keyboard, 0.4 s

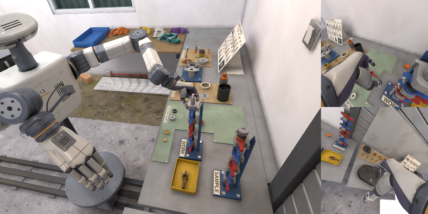R -221 430 258, 0 100 0, 88 0 -48, 96, tips 15 -12 123, 21 106 124, 4 106 125, -13 107 122, -28 104 102. L 103 602 677, 31 87 -39, -78 0 -62, 33, tips 14 -14 124, 15 -80 126, 6 -44 74, -10 -40 66, -21 -39 60. Camera 833, -6 67 74, 100 9 0

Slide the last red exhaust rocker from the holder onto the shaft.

L> d36 f72 w44 e9 x1
